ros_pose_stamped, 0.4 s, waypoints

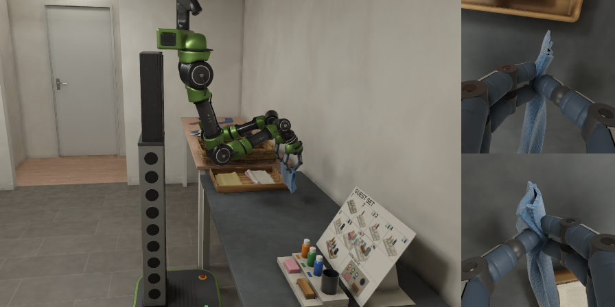R 581 -105 1010, -1 1 -100, -99 11 1, 0, tips 0 -8 146, 12 10 147, -12 9 147. L 581 93 1012, 0 1 -100, 100 7 0, 0, tips 0 8 146, 12 -9 147, -12 -9 147. Base. Camera -10 -1935 1632, 14 95 -28, 99 -14 3
right_pose: {position: {x: 0.5806, y: -0.1055, z: 1.0105}, orientation: {x: -0.668, y: 0.744, z: 0.007, w: 0.001}}
right_gripper: {position: 0.0003}
right_thumb: {thumb_x: 0.0000, thumb_y: -0.0080, thumb_z: 0.1462}
right_index: {index_x: 0.0115, index_y: 0.0096, index_z: 0.1474}
right_middle: {middle_x: -0.0115, middle_y: 0.0092, middle_z: 0.1471}
left_pose: {position: {x: 0.5815, y: 0.0930, z: 1.0115}, orientation: {x: -0.682, y: -0.732, z: -0.005, w: 0.002}}
left_gripper: {position: 0.0000}
left_thumb: {thumb_x: 0.0000, thumb_y: 0.0078, thumb_z: 0.1463}
left_index: {index_x: 0.0115, index_y: -0.0086, index_z: 0.1475}
left_middle: {middle_x: -0.0115, middle_y: -0.0087, middle_z: 0.1474}
base: {forward: 0.0000, left: 0.0000, turn_left: 0.000}

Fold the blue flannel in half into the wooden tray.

right_pose: {position: {x: 0.5773, y: -0.1014, z: 1.0131}, orientation: {x: -0.668, y: 0.744, z: 0.002, w: 0.000}}
right_gripper: {position: 0.0000}
right_thumb: {thumb_x: 0.0000, thumb_y: 0.0160, thumb_z: 0.1328}
right_index: {index_x: 0.0115, index_y: -0.0094, index_z: 0.1382}
right_middle: {middle_x: -0.0115, middle_y: -0.0092, middle_z: 0.1386}
left_pose: {position: {x: 0.5782, y: 0.0970, z: 1.0134}, orientation: {x: -0.682, y: -0.732, z: -0.004, w: 0.001}}
left_thumb: {thumb_x: 0.0000, thumb_y: -0.0162, thumb_z: 0.1329}
left_index: {index_x: 0.0115, index_y: 0.0106, index_z: 0.1380}
left_middle: {middle_x: -0.0115, middle_y: 0.0102, middle_z: 0.1379}
base: {forward: -0.0574, left: 0.0616, turn_left: 0.008}
